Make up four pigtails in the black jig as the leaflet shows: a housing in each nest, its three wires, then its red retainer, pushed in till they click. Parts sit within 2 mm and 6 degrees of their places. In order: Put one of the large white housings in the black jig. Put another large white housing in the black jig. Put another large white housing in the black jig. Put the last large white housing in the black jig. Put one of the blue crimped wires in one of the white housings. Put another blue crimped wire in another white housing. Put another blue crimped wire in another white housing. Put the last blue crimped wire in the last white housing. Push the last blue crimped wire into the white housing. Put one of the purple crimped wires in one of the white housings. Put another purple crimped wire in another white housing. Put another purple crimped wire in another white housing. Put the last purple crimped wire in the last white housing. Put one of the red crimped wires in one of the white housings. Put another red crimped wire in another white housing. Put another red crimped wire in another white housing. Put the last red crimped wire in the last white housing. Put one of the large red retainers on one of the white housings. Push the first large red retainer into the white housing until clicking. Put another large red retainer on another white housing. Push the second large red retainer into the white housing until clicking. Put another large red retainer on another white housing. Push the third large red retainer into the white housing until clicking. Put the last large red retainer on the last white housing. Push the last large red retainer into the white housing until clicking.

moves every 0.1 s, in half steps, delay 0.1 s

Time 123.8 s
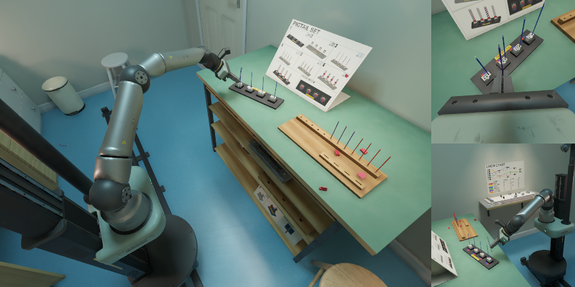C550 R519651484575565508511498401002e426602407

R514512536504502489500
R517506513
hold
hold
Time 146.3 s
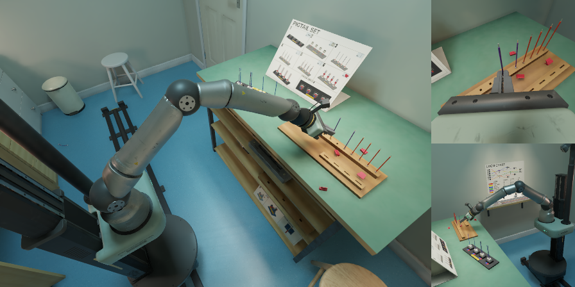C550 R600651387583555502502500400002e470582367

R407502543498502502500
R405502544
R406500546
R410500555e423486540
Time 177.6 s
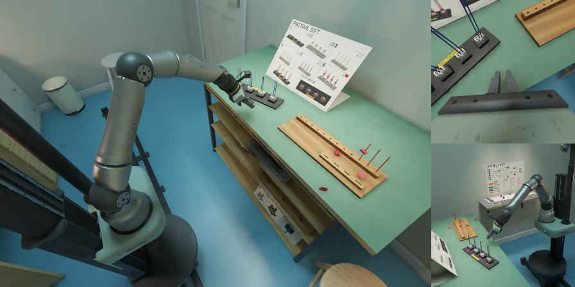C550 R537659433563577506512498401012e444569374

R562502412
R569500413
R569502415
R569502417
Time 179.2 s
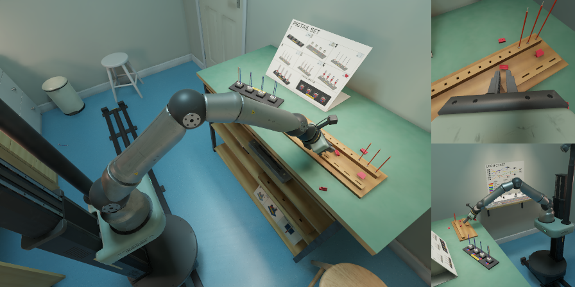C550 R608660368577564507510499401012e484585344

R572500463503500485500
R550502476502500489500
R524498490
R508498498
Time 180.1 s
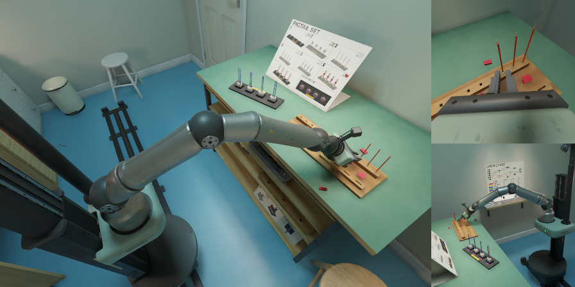C550 R622659360583556508509500400012e491593340

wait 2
R506500501502500500500
R513502503
R515504503
R513502501
hold
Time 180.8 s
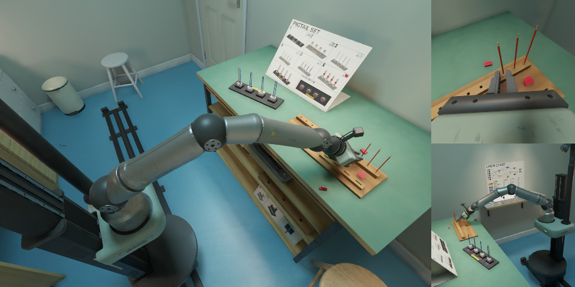C550 R624660361583556508509500400012e493596339

hold
hold
R500500500500500500488
hold
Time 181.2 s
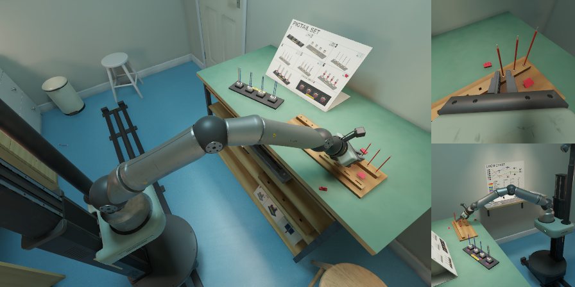C550 R625660361583556508509500400010e493597339

hold
R500500500
hold
hold
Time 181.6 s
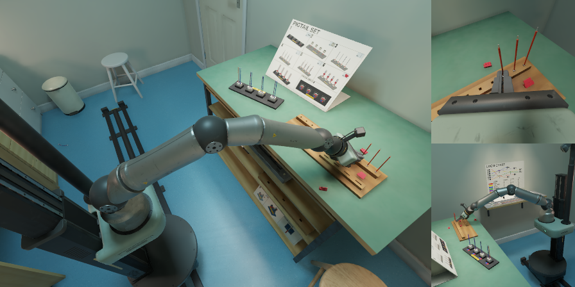C550 R625660361583556508509500400002e493597339

R500488500
R500476500
R498472500
R496478501
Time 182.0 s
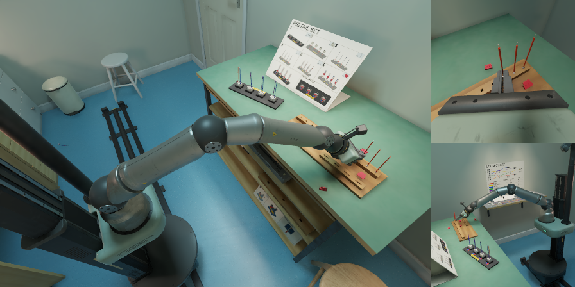C550 R625656361583556508509500400002e492595338

R483474508
R465472516
R438484534
R419498549500502502500
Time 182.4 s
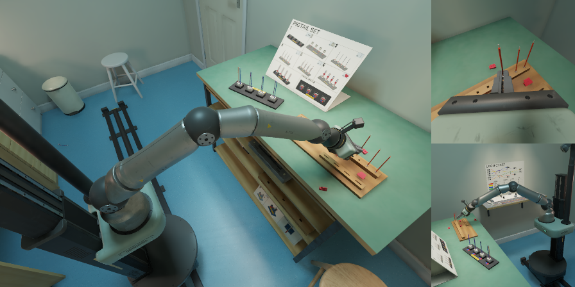C550 R617651365583556508510501400002e486586343

R410500555
R408500556498504502500
R408500556
R408500558
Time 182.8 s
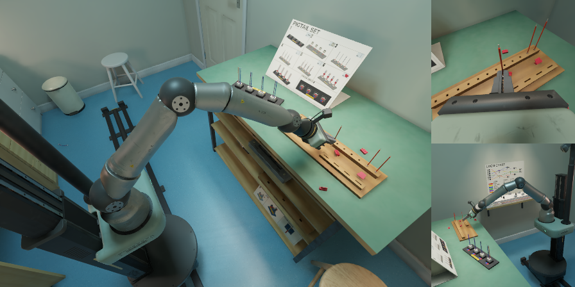C550 R597651377582557507508500400002e469577360

R410500555
R409500559500502502500
R414500564500504502500
R419502569
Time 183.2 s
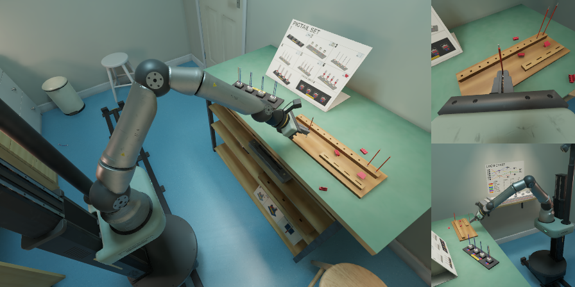C550 R577651390582557506507501400002e451573375

R425504578498502500500
R431500583498502500500
R433500587e439514540
R435500586500502502500e442514534
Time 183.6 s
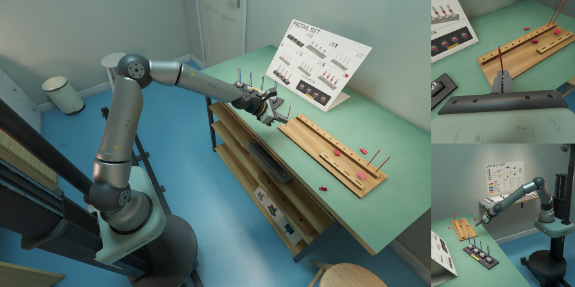C550 R561651408582558505506500400002e435575386

R435500584e444516533
R433502587498502500500e447516530
R438500588498502500500e453520529
R445502590500502502500e461524527
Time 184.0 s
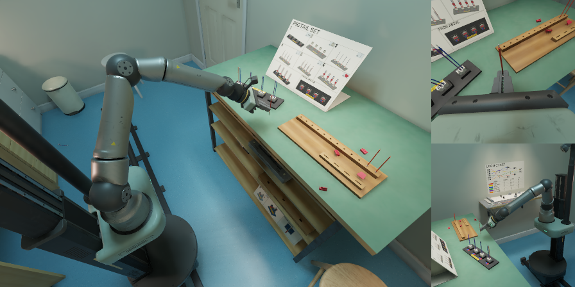C550 R547651427581558503504500400002e424579393

R454502596e478530528
R463500601500502500500e492534526
R470500603e502540528
R472500603
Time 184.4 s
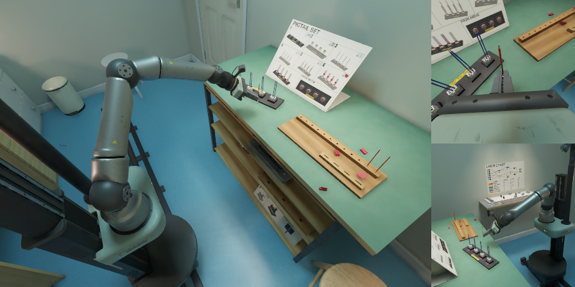C550 R538651449581559502502500400002e421587399

R472502603500500502500
R470502605500502502500
R474500602
R476500596500500500500
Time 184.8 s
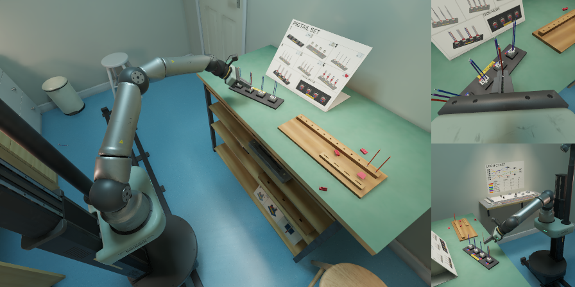C550 R532651472580559501501500400002e426599405

R495506567500500500500
R512510536
R514508515
hold
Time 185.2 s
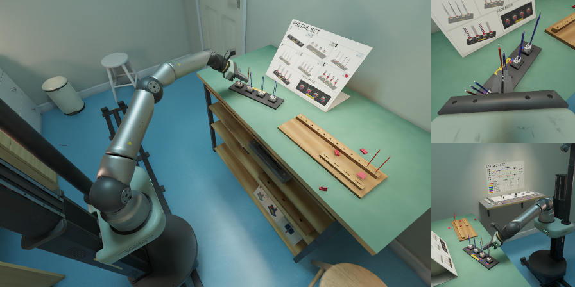C550 R532653482580560500501500400002e433610408

hold
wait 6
R502502500
hold
R500506500
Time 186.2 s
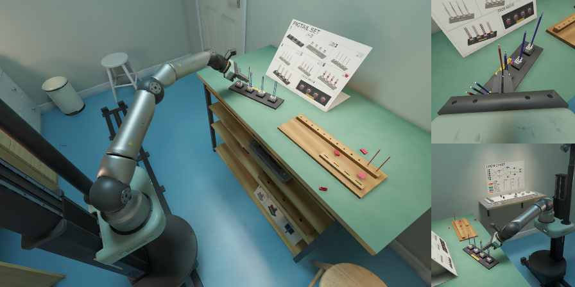C550 R533653482580559501501500400002e433610408

R500508500
R500510500
R500510500
R500506500
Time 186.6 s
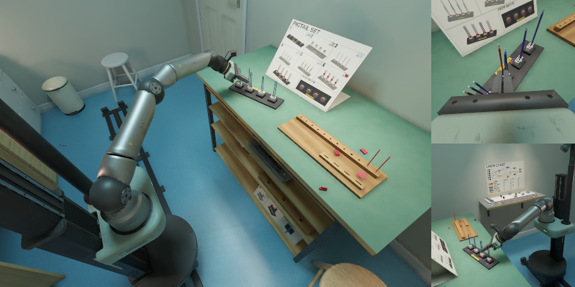C550 R533655482580559501501500400002e433611408

hold
hold
hold
R500510500502500502500
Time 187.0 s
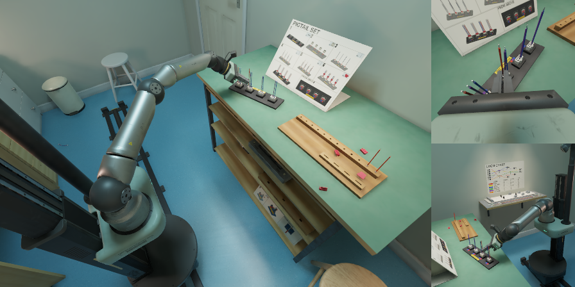C550 R533655482580559501501500400002e433611408

R500520500
R500524500
R500524500
R500522500
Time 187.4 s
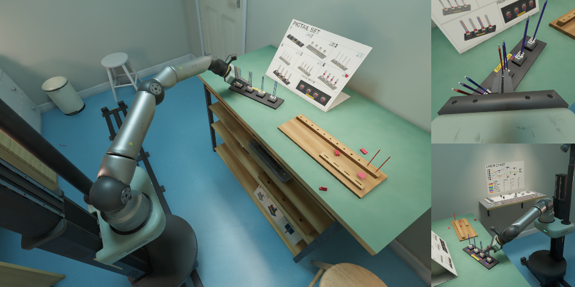C550 R533659482581559502501501400002e432612409

R500528500
R500520500
R500508500
R500498500
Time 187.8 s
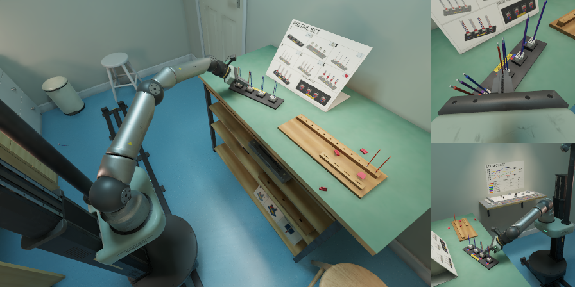C550 R533660482581559501501501400002e432612409

R500492500
R500490500
hold
hold
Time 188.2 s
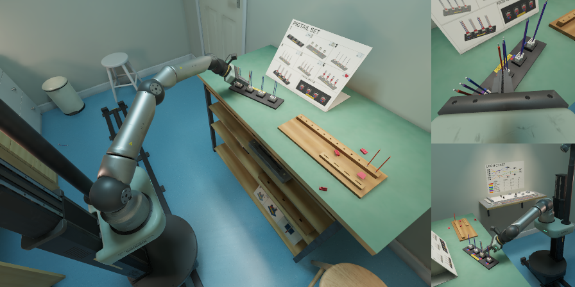C550 R533658482580560501501501400002e433611408

hold
hold
R500504500
R500506500500500500510
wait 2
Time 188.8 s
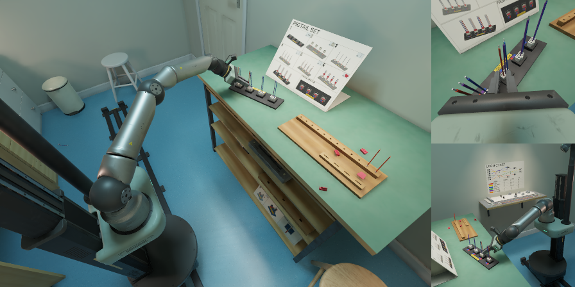C550 R533659482580560501501501400012e433612409

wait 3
R483496489
R472490476
R488490445
R518500416
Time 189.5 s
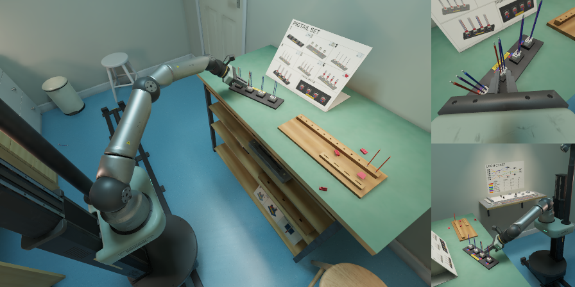C550 R529658478580560502501501400012e425604407

R529502401
R529502399
R529500399500500498500
R529500399
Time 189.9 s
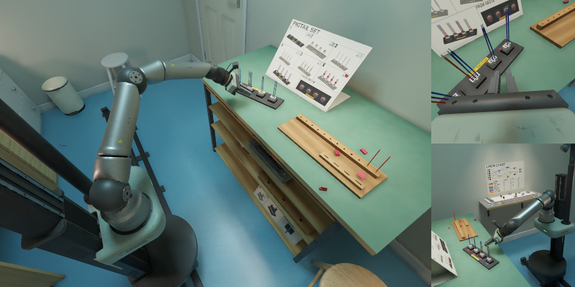C550 R535658456580560502501501400012e421592402

R529500401
R531500401
R536502404500502498500
R544502406
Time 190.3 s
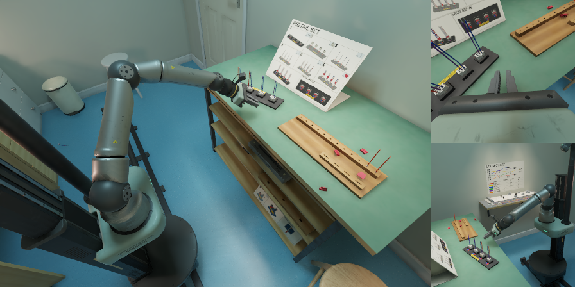C550 R542658434581559502501501400012e421585397

R552502412
R561500415
R564500418
R563500416498500498500
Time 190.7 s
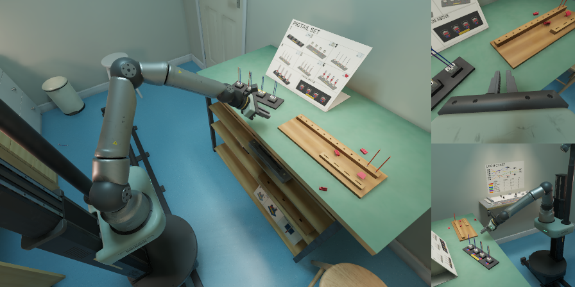C550 R554658415581558501501501400012e431581392

R562500418
R564502418
R565502418
R564500420
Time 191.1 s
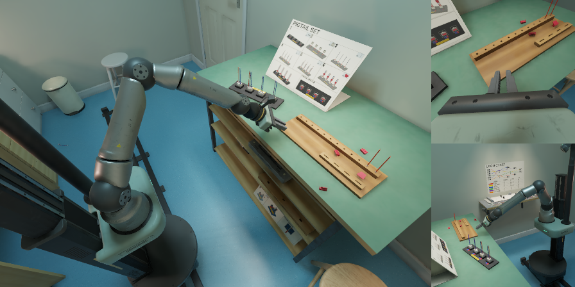C550 R568659396582558500501500400012e444579385

R572500426502500498500
R580500435
R583502440
R585500440
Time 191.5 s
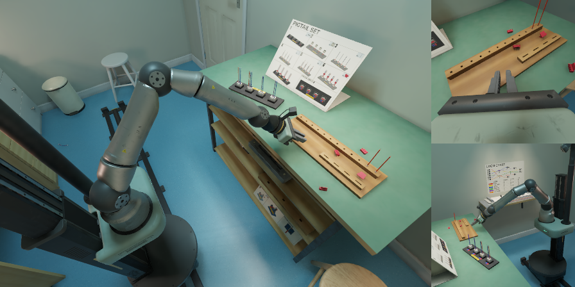C550 R585659381582557501501500400012e461580374

R588500443
R588500443500500498500
R586500444
R584502446
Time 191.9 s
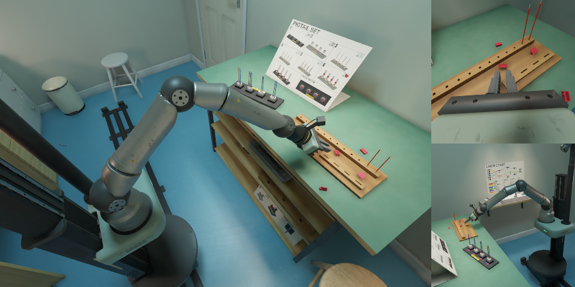C550 R604659368583556500500500400012e477585359

R586500444
R580500447
R565502461
R544502476500498498500e535536455
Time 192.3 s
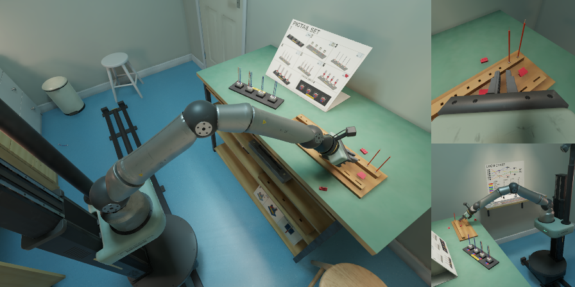C550 R622659356583556500500500400012e491594342

R523502491
hold
hold
hold
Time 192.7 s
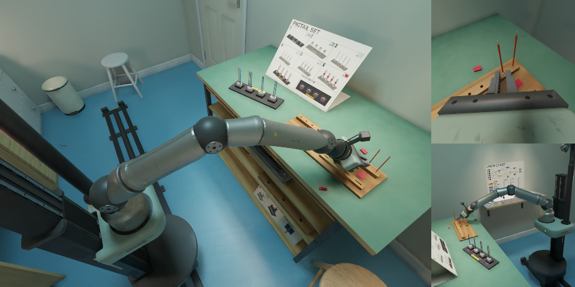C550 R626659354583556501501500400012e493597339

hold
hold
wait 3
R506502501
R514502499
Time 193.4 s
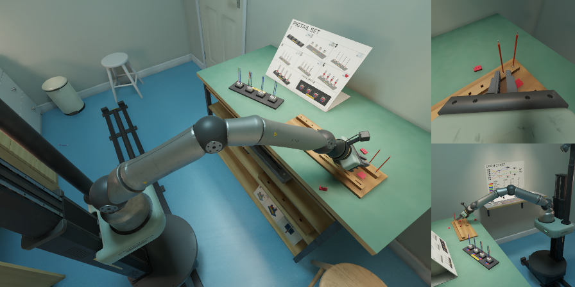C550 R627659354583556501501500400012e493598339

R516502498
R510502500502502502500
R506502501
R502500500500500500500
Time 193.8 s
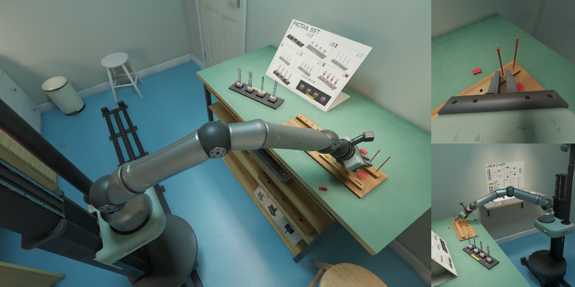C550 R629660354583556500500501400012e495601337

hold
R500500500500500500488
hold
hold
